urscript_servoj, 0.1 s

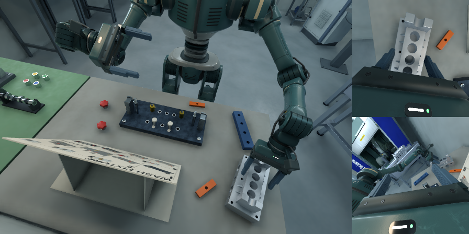R joints 41 22 -7 94 -70 86 -22, 483 -103 368, -2 100 -7, 90 -1 -43, 110. L joints 44 39 -35 76 -129 73 0, 616 323 88, 44 -12 -89, -27 -96 0, 78. Torso joints 504. Base. Camera 863 77 618, -62 -11 -78, -24 97 6
servoj([0.7168, 0.3875, -0.1191, 1.6443, -1.2279, 1.4946, -0.3766]) # right
rq_move(0) # right
servoj([0.7750, 0.6847, -0.6089, 1.3230, -2.2495, 1.2708, 0.0077]) # left
rq_move(74) # left
set_torso([0.504])
set_base([0.000, 0.000, 0.0000])

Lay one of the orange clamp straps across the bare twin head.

servoj([0.7775, 0.6488, -0.6254, 1.2578, -2.2669, 1.2248, -0.0122]) # left
